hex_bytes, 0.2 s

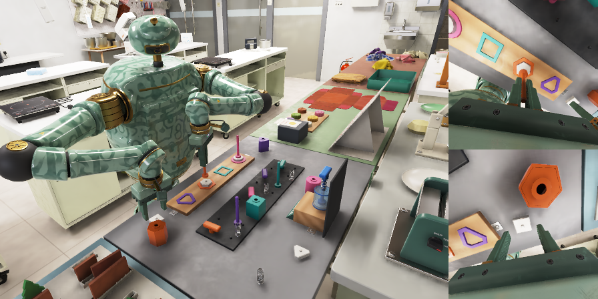R -247 570 707, -11 99 11, -71 0 -70, 55. L -98 505 890, 0 100 0, -29 0 -96, 9. Base. Camera 616, -2 46 89, 100 5 0

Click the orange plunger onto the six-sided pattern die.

80180580C8008008007FA800801804800800800FFF800800800
